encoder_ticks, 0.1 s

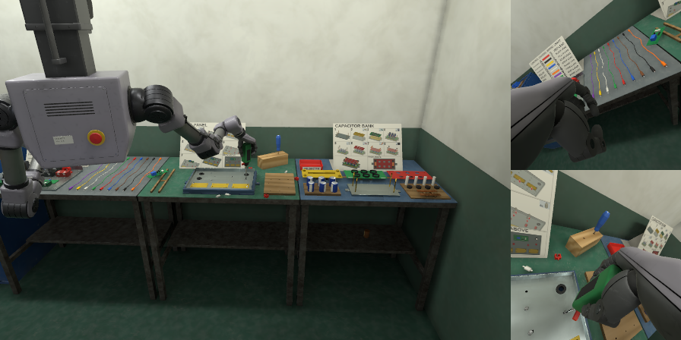R joints 36 28 54 -2 -65 47, 598 -606 963, 3 4 -100, 54 -84 -1, 35, tips 16 20 124, 23 71 126, 5 71 125, -13 69 121, -32 65 109. L joints 2 12 125 10 -89 6, 459 308 1007, 0 0 -100, -100 0 0, 6, tips 16 -31 108, 22 -61 109, 5 -43 74, -11 -40 66, -27 -38 60. Torso joints 552. Base. Camera -1062 -329 1599, 90 -18 -40, -20 -98 -1
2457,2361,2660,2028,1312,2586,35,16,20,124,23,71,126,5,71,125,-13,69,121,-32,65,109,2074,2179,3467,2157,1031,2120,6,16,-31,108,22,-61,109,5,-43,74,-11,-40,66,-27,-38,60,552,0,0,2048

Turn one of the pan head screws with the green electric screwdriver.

2458,2362,2663,2028,1309,2585,21,21,65,105,21,45,117,5,56,121,-13,63,120,-32,65,109,2074,2179,3467,2157,1031,2120,6,16,-32,108,22,-61,109,5,-43,74,-11,-40,66,-27,-37,59,552,0,0,2048
